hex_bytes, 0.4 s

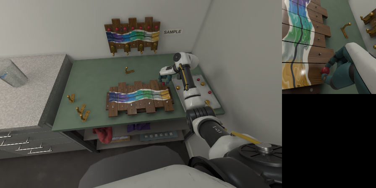R 150 618 542, 0 100 0, -91 0 40, 6, tips 15 31 124, 16 60 126, 7 45 63, -10 43 56, -22 42 51. Base. Head -14 54. Camera 685, 0 81 59, 100 0 0

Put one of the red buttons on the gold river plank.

7FE804832800800800FFF7F67C08147EF83E8198017F88198027ED8238057EE821800800800800800
